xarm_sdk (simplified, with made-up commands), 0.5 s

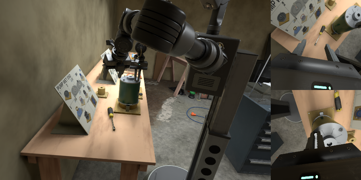R 426 -9 221, 0 0 -100, 94 34 0, 9. L 475 284 318, 35 -35 -87, -71 -71 0, 65. Base. Camera 179 981 575, 23 -89 -39, -95 -29 10
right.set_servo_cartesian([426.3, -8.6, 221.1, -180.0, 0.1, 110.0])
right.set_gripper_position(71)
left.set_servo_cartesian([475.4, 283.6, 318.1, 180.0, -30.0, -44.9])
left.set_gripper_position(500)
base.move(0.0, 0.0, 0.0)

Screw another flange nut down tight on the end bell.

right.set_servo_cartesian([426.3, -8.4, 219.3, -179.9, 0.1, 44.4])
right.set_gripper_position(49)
left.set_servo_cartesian([475.9, 283.9, 318.0, 179.9, -30.0, -44.9])
base.move(0.1, 0.0, 0.0)
